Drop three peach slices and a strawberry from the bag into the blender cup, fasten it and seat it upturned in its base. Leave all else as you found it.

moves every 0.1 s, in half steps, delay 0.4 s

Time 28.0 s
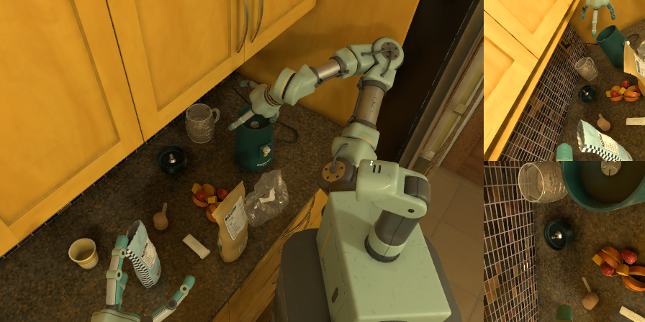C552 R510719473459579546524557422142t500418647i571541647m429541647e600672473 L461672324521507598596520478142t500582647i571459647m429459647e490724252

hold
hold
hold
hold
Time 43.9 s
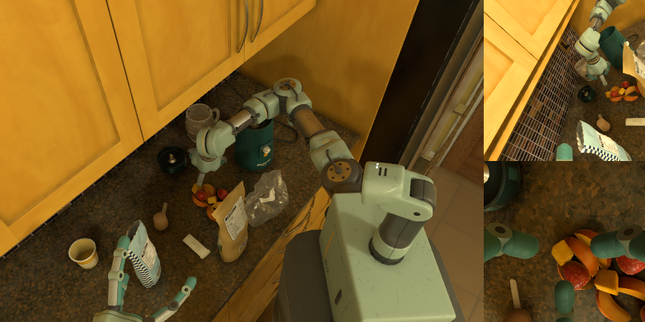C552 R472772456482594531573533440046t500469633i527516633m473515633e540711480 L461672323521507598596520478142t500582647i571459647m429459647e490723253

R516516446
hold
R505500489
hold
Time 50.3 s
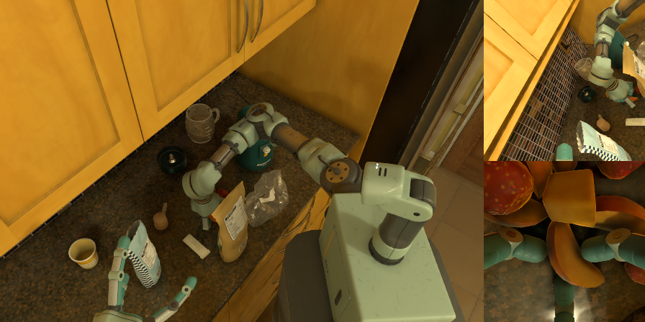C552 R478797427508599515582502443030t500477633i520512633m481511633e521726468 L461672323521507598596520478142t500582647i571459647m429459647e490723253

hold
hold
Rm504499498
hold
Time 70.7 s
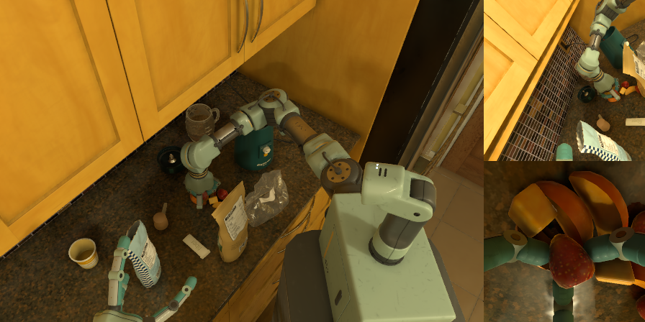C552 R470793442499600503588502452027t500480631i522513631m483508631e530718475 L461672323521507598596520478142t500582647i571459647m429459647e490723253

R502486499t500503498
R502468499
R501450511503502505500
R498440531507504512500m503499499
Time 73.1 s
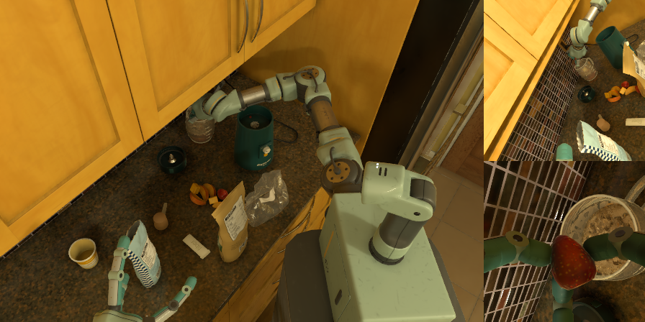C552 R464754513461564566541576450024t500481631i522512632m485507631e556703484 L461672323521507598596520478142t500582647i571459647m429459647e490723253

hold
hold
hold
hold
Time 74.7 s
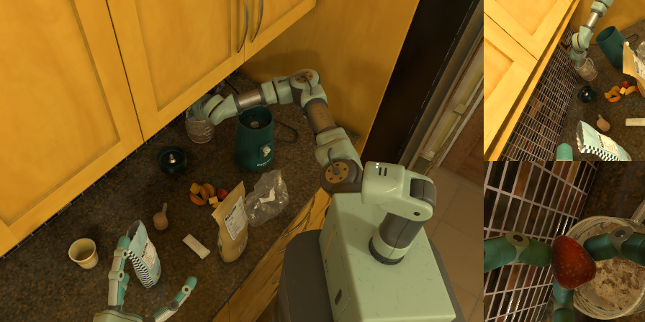C552 R463759520463559572536580452024t500482631i523512632m485508631e553706483 L461672323521507598596520478142t500582647i571459647m429459647e490723253

hold
hold
hold
Ri495497497
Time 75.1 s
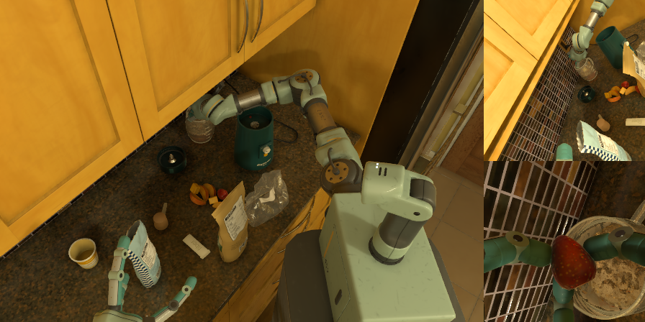C552 R463759520463559572536580452025t500482631i523512632m485508631e553706483 L461672324521507598596520478142t500582647i571459647m429459647e490723253

hold
hold
Ri495497498
hold
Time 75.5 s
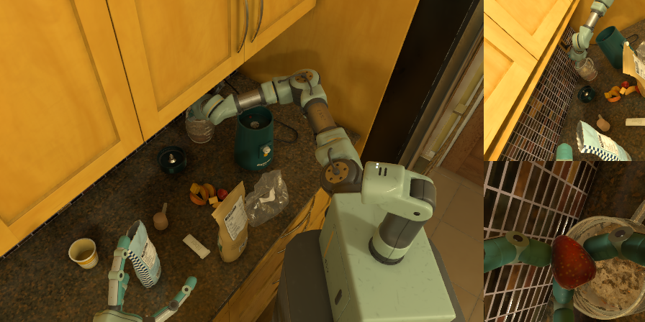C552 R463759520463559572536580452024t500482631i523512632m485508631e553706483 L461672324521507598596520478142t500582647i571459647m429459647e490723253

hold
hold
hold
hold
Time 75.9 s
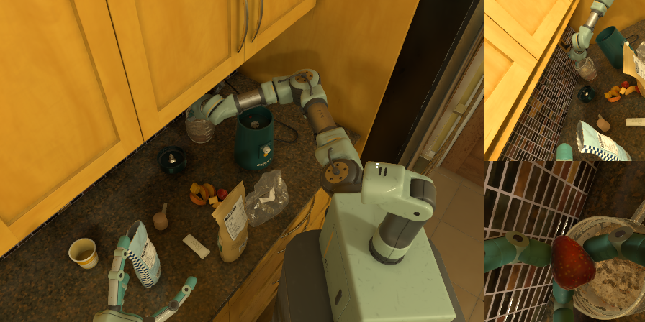C552 R463759520463559572536580452024t500482631i522512632m485508631e553706483 L461672323521507598596520478142t500582647i571459647m429459647e490723253

hold
hold
hold
hold
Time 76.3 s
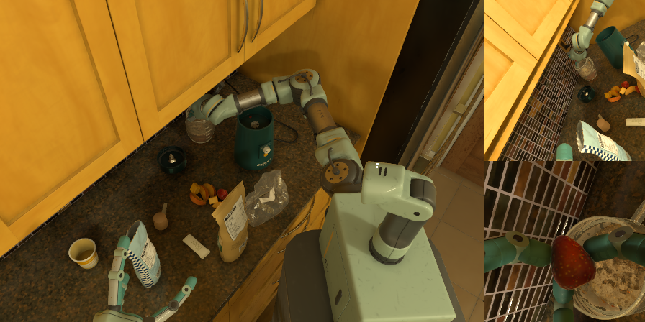C552 R463759520463559572536580452024t500482631i522512632m485508631e553706483 L461672323521507598596520478142t500582647i571459647m429459647e490723253

hold
hold
hold
hold
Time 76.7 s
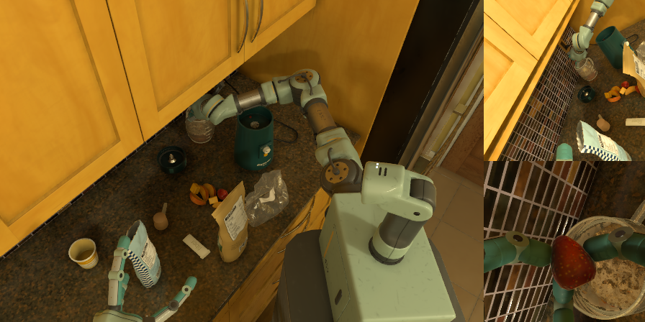C552 R463759520463559572536580452024t500482631i522512632m485508631e553706483 L461672323521507598596520478142t500582647i571459647m429459647e490723253

hold
hold
hold
hold
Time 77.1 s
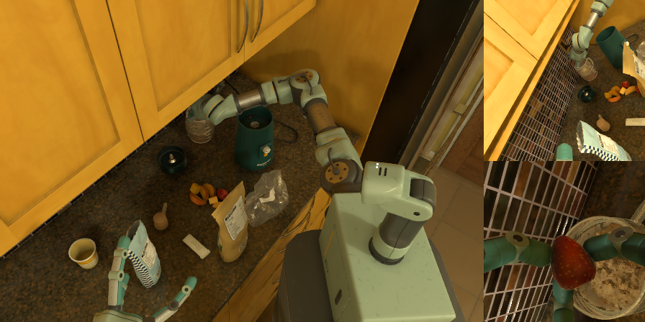C552 R463759520463559572536580452024t500482631i522512632m485508631e553706483 L461672323521507598596520478142t500582647i571459647m429459647e490723253

hold
hold
hold
Rt500501500i497498499m502500500
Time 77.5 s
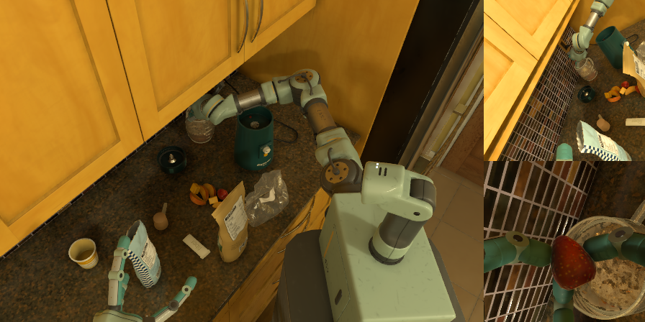C552 R463759520463559572536580452024t500482631i522512632m485508631e553706483 L461672323521507598596520478142t500582647i571459647m429459647e490723253

Rt500501500i499500500m501500500
Rt500499500i501501500m499501500
Rt500497500i502501500m498501500
Rt500496500i503501500m497502500
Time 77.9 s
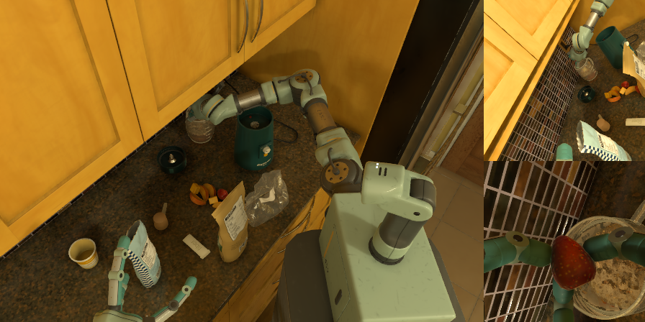C552 R463759520463559572536580452024t500482631i522512632m485508631e553706483 L461672323521507598596520478142t500582647i571459647m429459647e490723253

Rt500492500i505503502m492505500
Rt500489502i507505506m489507502
Ri505504505
Rt500495502i501501500
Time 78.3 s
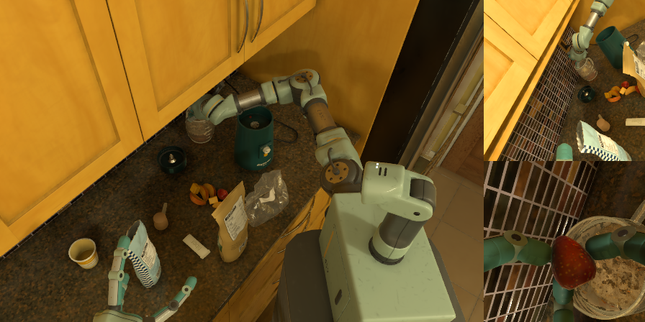C552 R463759520463559572536580452029t500479631i524513632m484509631e553706483 L461672323521507598596520478142t500582647i571459647m429459647e490723253

Ri498499496
R502496499i498499497m499501501
R499496502
R499496504
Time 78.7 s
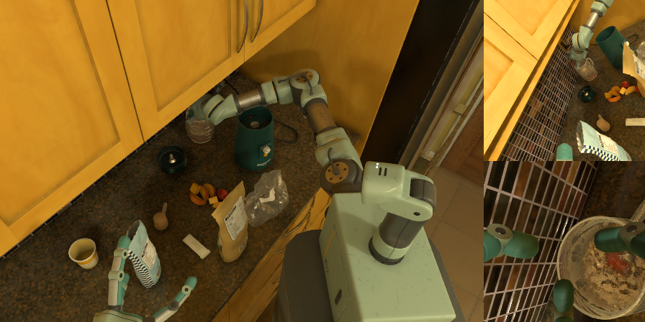C552 R463759520463559572536580452049t500469633i531518637m473515633e553706483 L461672323521507598596520478142t500582647i571459647m429459647e490723253

R498494506
R499486502
R505466495
R507452479502498494500
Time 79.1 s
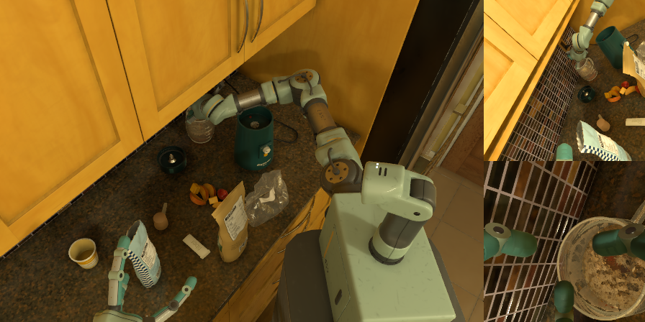C552 R463759520463559572537580452049t500468634i529516634m472516634e553706483 L461672323521507598596520478142t500582647i571459647m429459647e490723253

R504454452507490481500
R499478423510482468500
R491516399510476453500
R489546383503474449500e432530482
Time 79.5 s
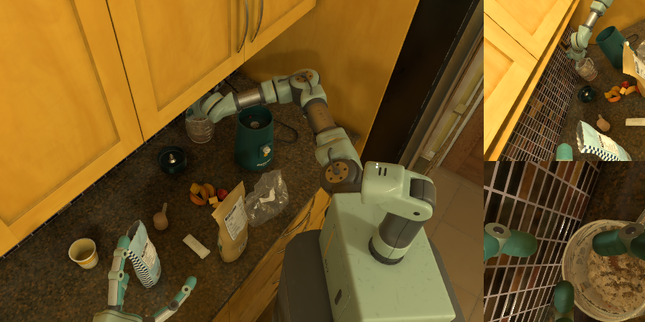C552 R462757521463560571536580452049t500468634i529516634m472516634e553706483 L461672324521507598596520478142t500582647i571459647m429459647e490723253

R493558374490478452500e429530479
R501556370478484457500e431522478
R506552367466488462500
R507550368462492463500
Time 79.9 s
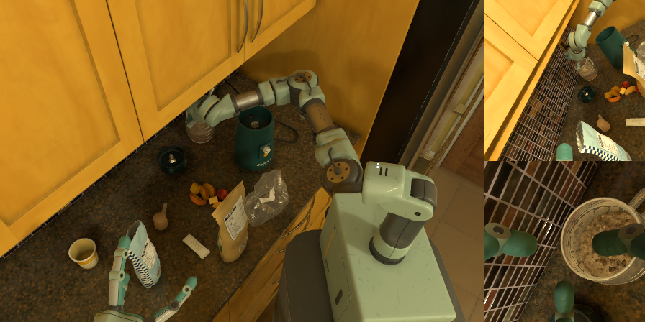C552 R462755509468563571554574460049t500468634i529516634m472516634e551706483 L461672323521507598596520478142t500582647i571459647m429459647e490723253

R509550368460492465500
R507550368460494465500
R507550368459494467500
R507550368459494467500
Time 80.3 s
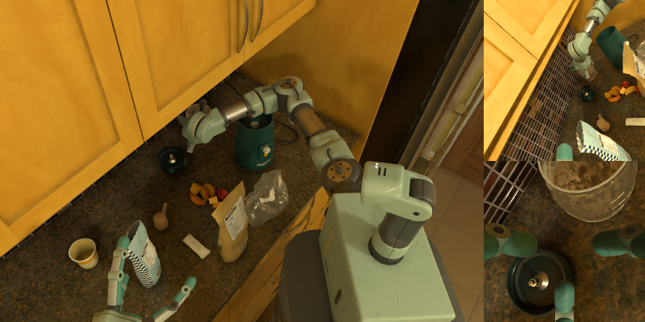C552 R461764491476575562572556459049t500468634i529516634m472516634e541710480 L461672324521507598596520478142t500582647i571459647m429459647e490723253

R509550370459494467500
R507546376463494468500
R506538396468494473500
R506528421476496479500
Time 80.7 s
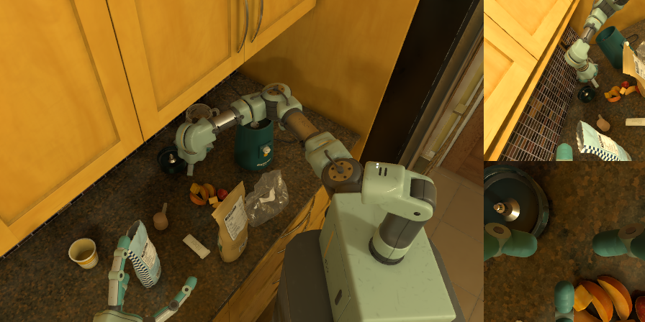C552 R462774467492591540583529452049t500468634i529516634m472516634e531713476 L461672323521507598596520478142t500582647i571459647m429459647e490723253

R506516454485498488500
R504506476
hold
hold
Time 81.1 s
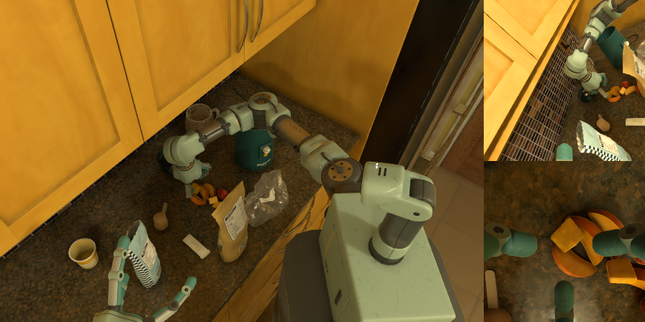C552 R463782448506598521587505451049t500468634i529516634m472516634e522717471 L461672323521507598596520478142t500582647i571459647m429459647e490723253

hold
hold
hold
hold
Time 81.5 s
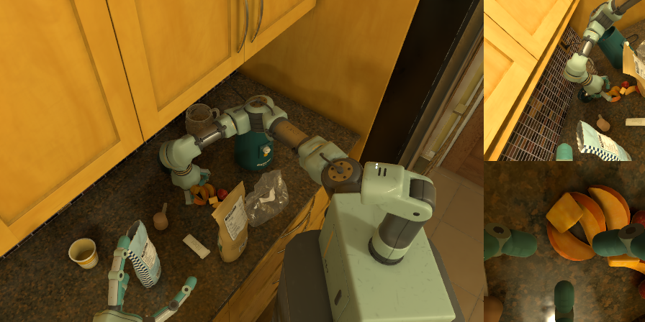C552 R463784444510598516587499452049t500468634i529516634m472516634e519719469 L461672324521507598596520478142t500582647i571459647m429459647e490723253

hold
hold
hold
hold
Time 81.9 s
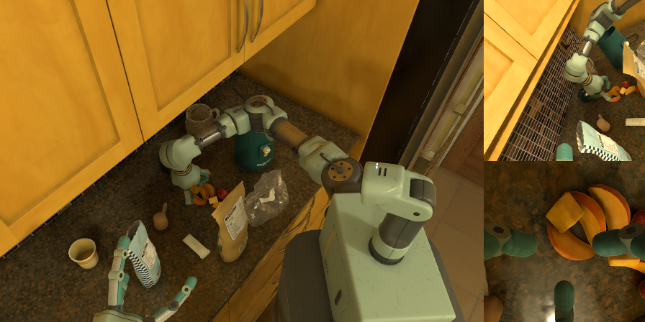C552 R463784444510598516587499452049t500468634i529516634m472516634e519719469 L461672323521507598596520478142t500582647i571459647m429459647e490723253

hold
hold
hold
hold
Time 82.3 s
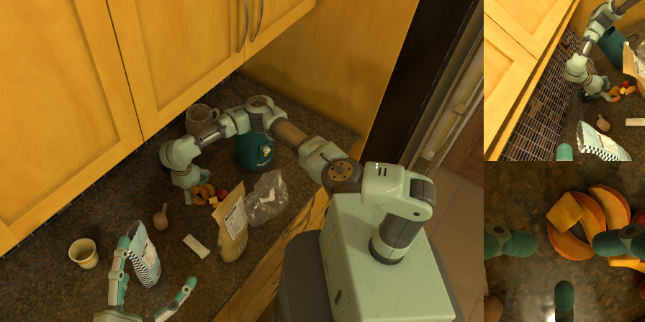C552 R463784444510598516587499452049t500468634i529516634m472516634e519719469 L461672323521507598596520478142t500582647i571459647m429459647e490723253

hold
hold
hold
hold
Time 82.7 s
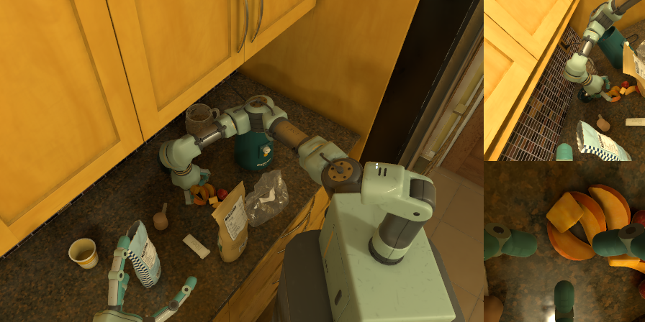C552 R463784444510598516587499452049t500468634i529516634m472516634e519719469 L461672323521507598596520478142t500582647i571459647m429459647e490723253

hold
hold
hold
hold
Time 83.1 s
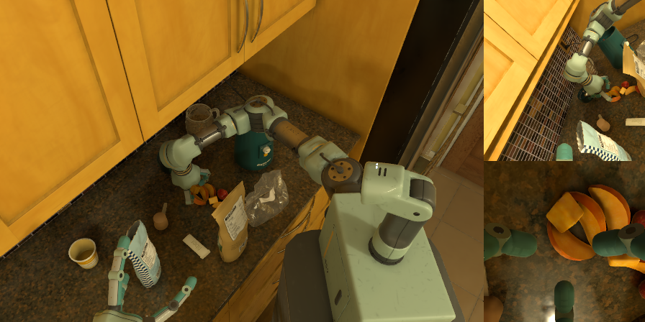C552 R463784444510598516587499452049t500468634i529516634m472516634e519719469 L461672323521507598596520478142t500582647i571459647m429459647e490723253

hold
hold
hold
hold
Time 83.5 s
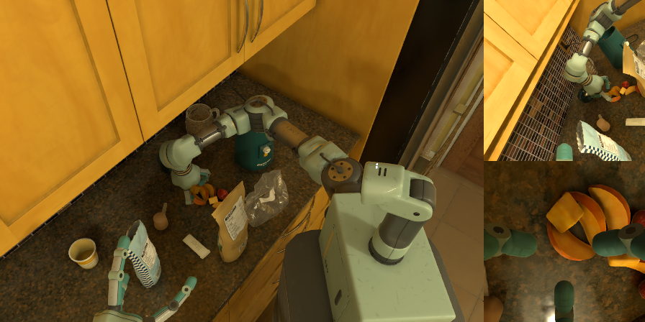C552 R463784444510598516587499452049t500468634i529516634m472516634e519719469 L461672323521507598596520478142t500582647i571459647m429459647e490723253

hold
hold
hold
hold
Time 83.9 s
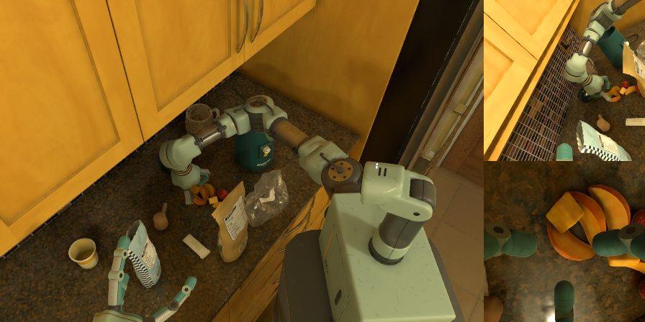C552 R463784444510598516587499452049t500468634i529516634m472516634e519719469 L461672323521507598596520478142t500582647i571459647m429459647e490723253

hold
hold
hold
hold
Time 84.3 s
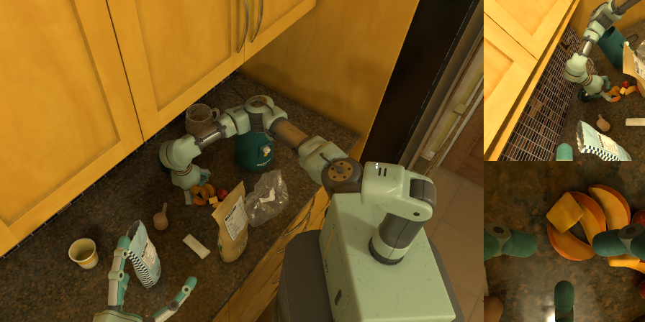C552 R463784444510598516587499452049t500468634i529516634m472516634e519719469 L461672323521507598596520478142t500582647i571459647m429459647e490723253

hold
hold
hold
hold
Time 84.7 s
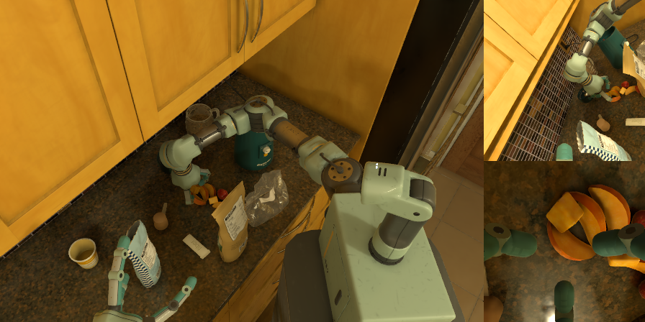C552 R463784444510598516587499452049t500468634i529516634m472516634e519719469 L461672323521507598596520478142t500582647i571459647m429459647e490723253

hold
hold
R502512492500488494500
R502528486499478487500
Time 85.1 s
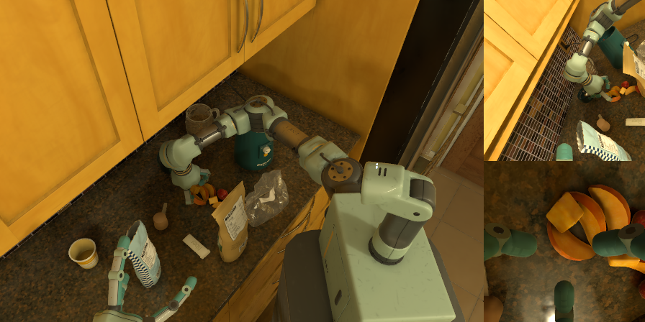C552 R463784444510598516587499452049t500468634i529516634m472516634e519719469 L461672323521507598596520478142t500582647i571459647m429459647e490723253

R499544479500470484500
R499548479501468482500
R499546481500474485500
R500540485499482489500
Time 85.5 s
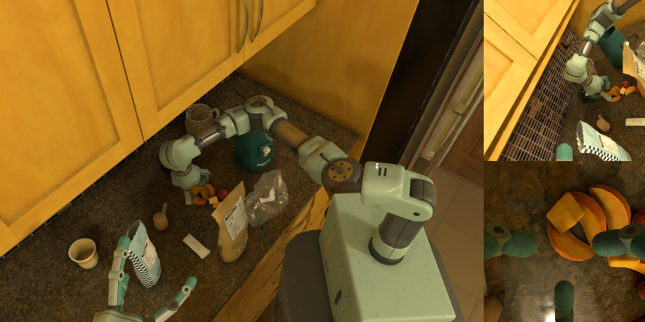C552 R463785444511598516589497454049t500468634i529516634m472516634e519719468 L461672324521507598596520478142t500582647i571459647m429459647e490723253

R497530487497490497500
R494520484495496505500
R490512481494498509500
R491506479491500510500
